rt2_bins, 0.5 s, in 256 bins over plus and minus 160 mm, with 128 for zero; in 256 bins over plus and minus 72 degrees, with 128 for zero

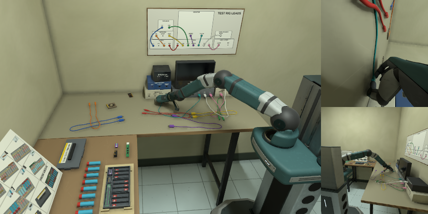R 526 -668 823, -9 -78 -61, 99 -13 3, 4, tips 17 33 106, 18 60 108, 6 44 66. Base. Camera 696 769 1633, -10 -85 -51, -99 10 2

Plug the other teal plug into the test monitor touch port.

0 128 129 144 128 128 128 255 129 138 123 130 119 122 128 129 126 128 128 128
